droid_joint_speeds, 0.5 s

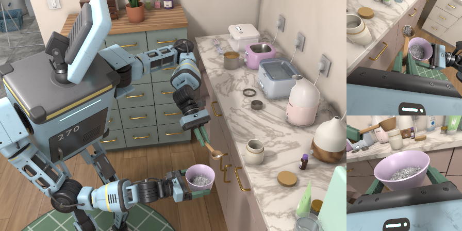R joints 55 -10 -41 73 -120 28 -49, 554 220 858, 43 89 -14, 90 -43 1, 100. L joints 104 86 -88 136 -139 42 54, 493 312 957, 77 -25 -59, -31 -95 1, 11. Torso joints 401. Camera 1103 -377 1792, -60 53 -60, 69 72 -6

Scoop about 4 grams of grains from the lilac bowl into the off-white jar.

[0.00, 0.00, 0.00, 0.00, 0.00, 0.00, 0.00, 0.14, -0.02, 0.20, 0.12, -0.15, 0.10, 0.12, 0.08, 0.93, 0.000]
